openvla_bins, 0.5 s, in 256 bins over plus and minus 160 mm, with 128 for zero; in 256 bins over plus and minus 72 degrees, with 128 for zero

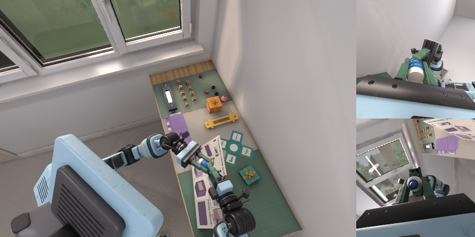R 124 199 720, -35 -63 70, 3 73 68, 31. L 119 194 724, 76 44 -49, -65 53 -54, 31. Base. Camera 1142, -6 -48 -87

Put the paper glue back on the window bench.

128 128 128 128 128 128 61 128 128 128 128 128 128 121 128 128 128
